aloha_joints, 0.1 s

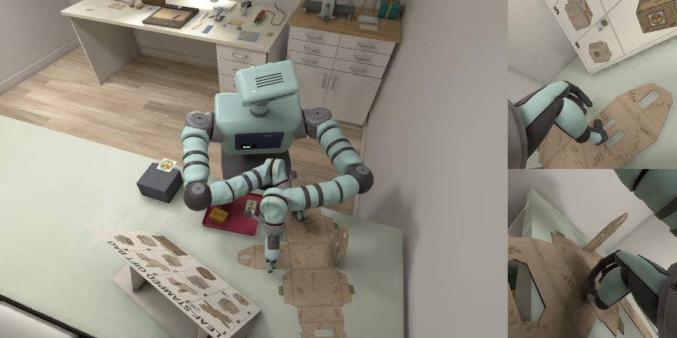R joints 104 24 -82 123 60 -114 136, 453 118 5, 38 17 -91, 83 37 42, 0, tips 15 34 89, 17 43 91, 6 36 58. L joints 106 38 -72 95 89 -101 110, 601 -8 29, 0 1 -100, -100 5 0, 17, tips 14 -18 91, 14 -59 91, 5 -37 62. Torso joints 114. Base. Camera 941 -102 872, -65 7 -76, 8 100 2
[1.853, 0.667, -1.249, 1.664, 1.552, -1.771, 1.915, 0.21, 0.014, -0.018, 0.091, 0.014, -0.059, 0.091, 0.005, -0.037, 0.062, 1.821, 0.424, -1.430, 2.148, 1.040, -1.986, 2.373, 0.00, 0.015, 0.034, 0.089, 0.017, 0.043, 0.091, 0.006, 0.036, 0.058, 0.114, 0.000, 0.000, 0.000]

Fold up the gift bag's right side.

[1.838, 0.663, -1.243, 1.654, 1.528, -1.747, 1.892, 0.19, 0.014, -0.018, 0.090, 0.014, -0.058, 0.091, 0.005, -0.036, 0.062, 1.814, 0.422, -1.442, 2.145, 1.020, -1.982, 2.375, 0.00, 0.015, 0.033, 0.089, 0.017, 0.042, 0.090, 0.005, 0.036, 0.058, 0.114, 0.000, 0.000, 0.000]
